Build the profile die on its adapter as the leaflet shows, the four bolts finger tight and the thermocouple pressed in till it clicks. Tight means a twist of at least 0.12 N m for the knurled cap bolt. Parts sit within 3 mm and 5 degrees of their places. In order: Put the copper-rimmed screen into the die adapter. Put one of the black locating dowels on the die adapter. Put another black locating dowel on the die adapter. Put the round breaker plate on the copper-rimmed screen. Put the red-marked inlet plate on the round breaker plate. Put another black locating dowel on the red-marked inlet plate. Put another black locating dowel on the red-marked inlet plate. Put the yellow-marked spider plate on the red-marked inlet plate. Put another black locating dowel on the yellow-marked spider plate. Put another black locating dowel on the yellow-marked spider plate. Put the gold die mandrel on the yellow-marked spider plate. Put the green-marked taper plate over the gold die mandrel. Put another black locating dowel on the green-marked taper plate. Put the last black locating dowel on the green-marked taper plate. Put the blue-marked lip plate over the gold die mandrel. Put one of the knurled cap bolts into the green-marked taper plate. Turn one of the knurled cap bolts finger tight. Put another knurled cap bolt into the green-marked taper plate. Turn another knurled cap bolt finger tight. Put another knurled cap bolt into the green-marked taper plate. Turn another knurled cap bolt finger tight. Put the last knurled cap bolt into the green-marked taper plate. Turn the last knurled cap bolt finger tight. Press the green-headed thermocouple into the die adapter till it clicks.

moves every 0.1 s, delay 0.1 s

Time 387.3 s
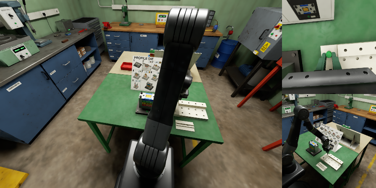C544 R566651389504597524598500482017e528518333

R481447493
R468450489
R459455486
R456458485
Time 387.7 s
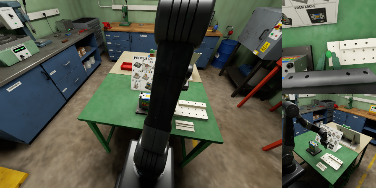C544 R557629387505597524598500482017e518509315

R455459485
R454459484
R454459484
R454460484
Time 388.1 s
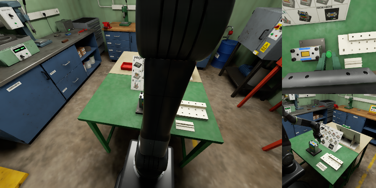C544 R538611380505597524598499482017e510505291

R454461485
R452463485
R459485487
R473522492
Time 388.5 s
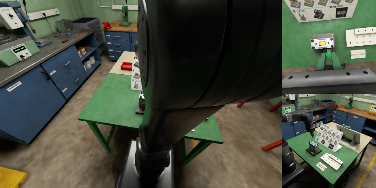C544 R518593373505597524598499482017e512506272

R487550497
R495561500
R499563500
R500563500
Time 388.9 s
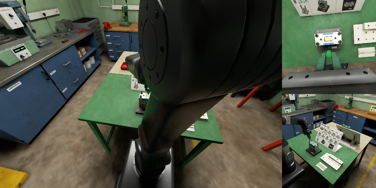C544 R510610371504597524598500482017e512505279

R500563500
R500562500
R500553499
R500537499
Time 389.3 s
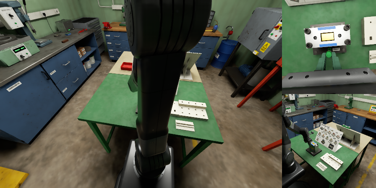C544 R510638371505597524598500482017e505506303

R500521499
R500509499
hold
hold
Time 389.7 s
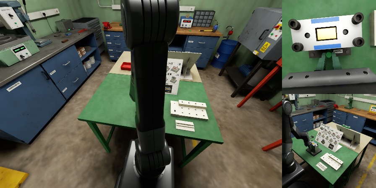C544 R510649371505597524598500482017e502509316

hold
hold
hold
R501500500
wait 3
R500503500
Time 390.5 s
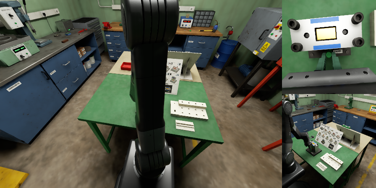C544 R510649371504597524598500482017e502510317

R501508499
R501510500
R501510500
R501510500
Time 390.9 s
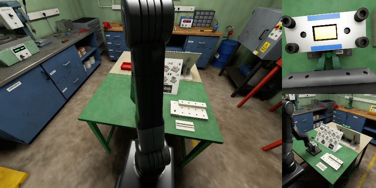C544 R511652371505597524598500482017e501511321

R500509500
R500505500
R500504500
hold
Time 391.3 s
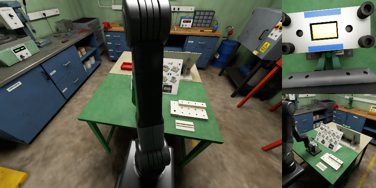C544 R510654371505597524598500482017e501512325

hold
R500501500
R500499500
hold
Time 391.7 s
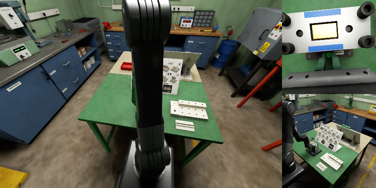C544 R510654371505597524598500482017e501512325

R500498500
hold
hold
R500498500500500500540
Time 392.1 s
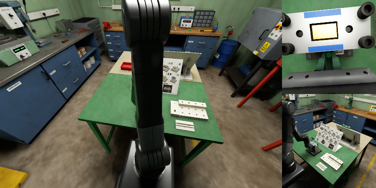C544 R511654371504597524598500482017e501512324

R500498500500500500540
R500498500500500500540
R500498500500500500540
R500499499500500500539
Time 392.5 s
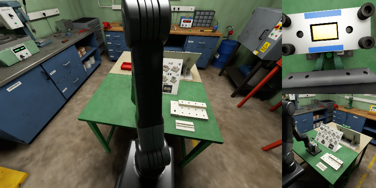C544 R510654371504597523598500482035e501512324

hold
hold
hold
R501498499
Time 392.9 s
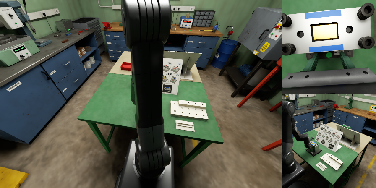C544 R510654371504597523598500482064e501512324

R501491500
R501483500
R500472499
R500463497498500500500
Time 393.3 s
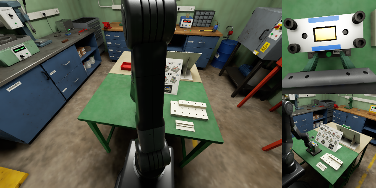C544 R511650371504597524598500482064e502510319

R499458493494500501500
R498456489490500502500
R498455486488500502500
R498456485487500502500
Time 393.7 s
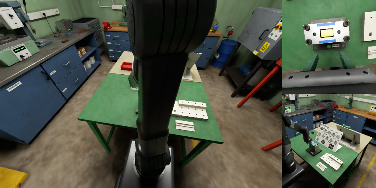C544 R510630368502599514598500482064e507506298

R498465488489500501500
R499478492492500501500
R500490497
R501497499
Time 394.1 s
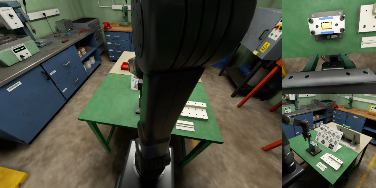C544 R509617363500600500598500483064e509505287

hold
hold
hold
hold
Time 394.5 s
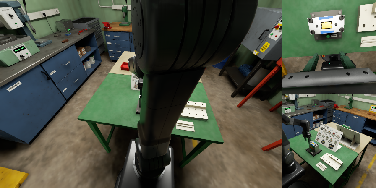C544 R509617363500600500598500482064e509505287

hold
hold
hold
hold
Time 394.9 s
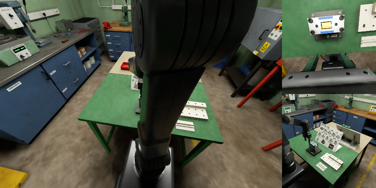C544 R509617363500600500598500482064e509505287

done
